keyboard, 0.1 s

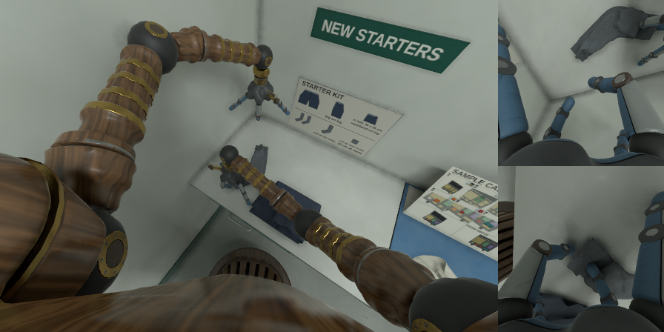R -82 917 450, 1 100 1, 83 -1 55, 40, tips 0 -30 179, 142 0 161, 0 30 179, -146 0 157. L 52 661 733, 0 100 0, -12 0 -99, 46, tips 0 32 179, 146 0 157, 0 -33 179, -146 0 158. Base. Head 10 58. Camera 1736, 0 85 53, 100 0 0

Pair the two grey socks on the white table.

R> d1 w1 x9 thumb 0 1 0 middle 0 -1 0
